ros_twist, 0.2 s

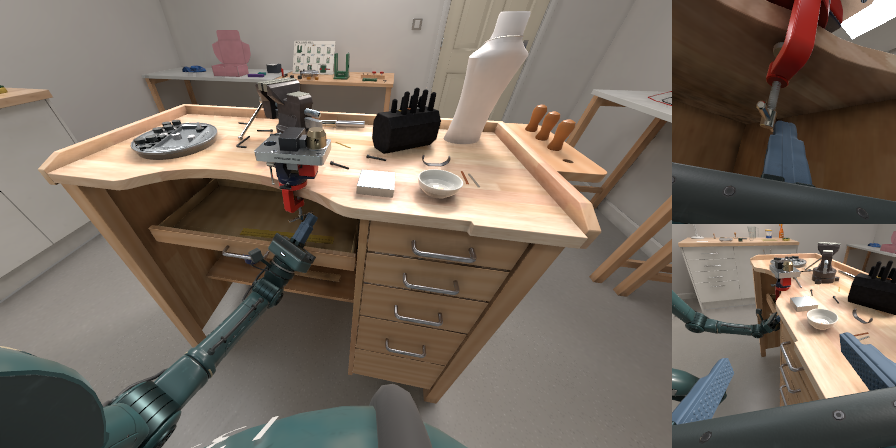R 398 -321 404, 28 92 -27, 95 -22 24, 110. L 570 173 163, 66 -38 65, -51 -86 1, 0. Base. Head 12 39. Camera 113 17 537, 76 16 -63, 20 -98 0

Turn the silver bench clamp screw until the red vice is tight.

right_twist: {linear: {x: 0.000, y: 0.000, z: 0.000}, angular: {x: 0.00, y: 0.00, z: 0.00}}
right_gripper: {position: 0.110}
left_twist: {linear: {x: 0.055, y: 0.067, z: 0.002}, angular: {x: 0.00, y: 0.00, z: 0.00}}
left_gripper: {position: 0.000}
cmd_vel: {linear: {x: 0.000, y: 0.000}, angular: {z: 0.00}}
head: {pan: 0.00, tilt: 0.00}
